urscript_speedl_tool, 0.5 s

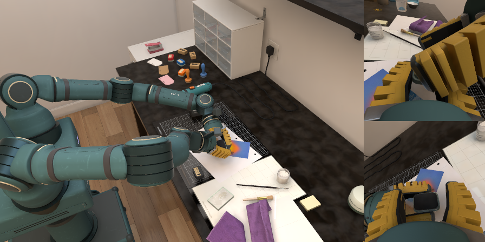R 75 775 745, 74 54 39, 24 33 -91, 61. L 70 810 758, 24 33 -91, -97 0 -25, 32. Camera 1631, -6 66 75, 100 9 0

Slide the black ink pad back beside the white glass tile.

speedl(in_tool([-0.018, 0.001, 0.012, 0.00, 0.00, 0.00]), a=5) # right
rq_move(82) # right
speedl(in_tool([0.000, 0.000, 0.000, 0.00, 0.00, 0.00]), a=5) # left
rq_move(189) # left
